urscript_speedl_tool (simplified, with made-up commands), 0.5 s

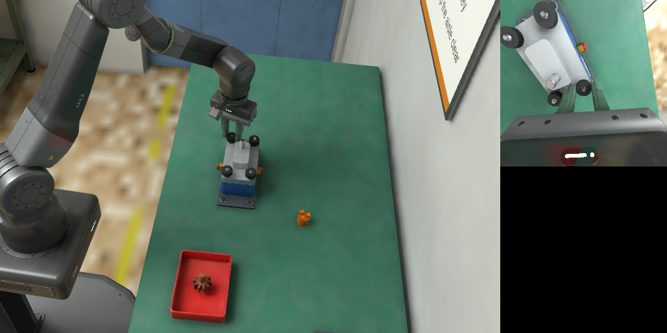R 19 1070 1053, 0 100 0, -91 0 41, 27. Base. Camera 1175, 5 75 66, 100 -6 0

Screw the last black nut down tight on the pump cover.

speedl(in_tool([0.000, 0.002, -0.001, 0.00, 0.00, -0.14]), a=5)
rq_move(158)
set_base([0.000, 0.000, 0.000])
